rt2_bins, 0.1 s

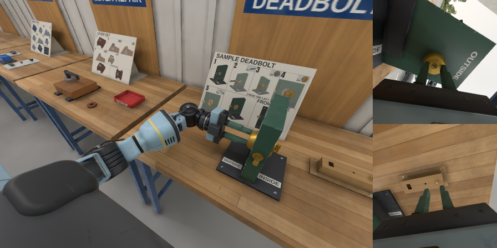R 689 -314 112, 1 6 -100, -1 -100 -6, 26. L 566 63 141, -2 -100 0, 22 0 97, 28. Base. Camera 172 44 491, 65 39 -65, 52 -86 0

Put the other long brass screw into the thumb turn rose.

0 128 127 128 126 128 127 195 128 128 128 128 128 128 189 128 128 128
